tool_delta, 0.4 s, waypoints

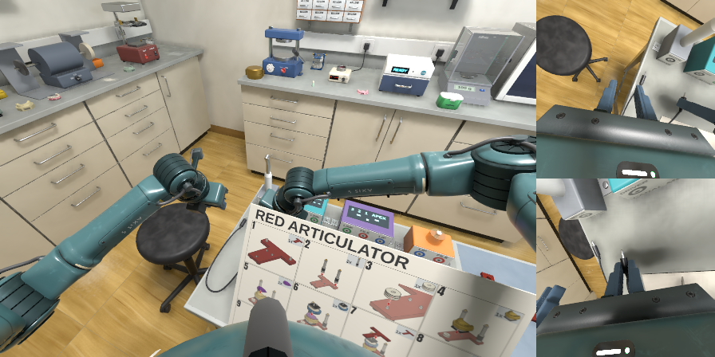R 5 506 364, -28 94 21, 84 34 -41, 10. L -143 462 408, 14 89 43, 97 -4 -23, 32. Base. Head 0 42. Camera 576, 0 67 74, 100 0 0

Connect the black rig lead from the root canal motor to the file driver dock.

R494518493513495502490 L495552543495499523500 B500501500 E502500
